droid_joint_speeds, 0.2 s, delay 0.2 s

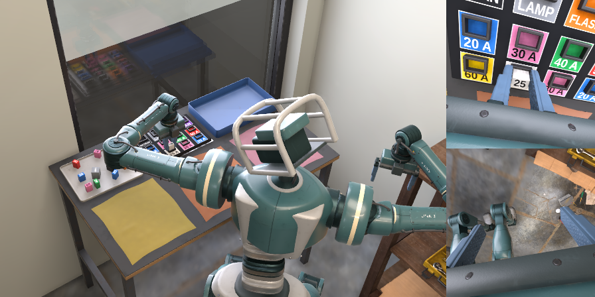R joints 94 79 -74 127 -77 105 -129, 327 -321 153, 0 0 -100, -1 -100 0, 110. L joints 85 93 -88 107 89 -87 68, 350 486 43, 1 0 -100, 81 -59 1, 24. Torso joints 249. Base. Camera -1021 -112 1493, 69 19 -70, 30 -95 3

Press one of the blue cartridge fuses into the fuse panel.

[0.00, 0.00, 0.00, 0.00, 0.00, 0.00, 0.00, 0.00, 0.03, 0.00, 0.04, 0.00, 0.02, -0.06, 0.00, 0.69, 0.000, 0.000, 0.000, 0.00]
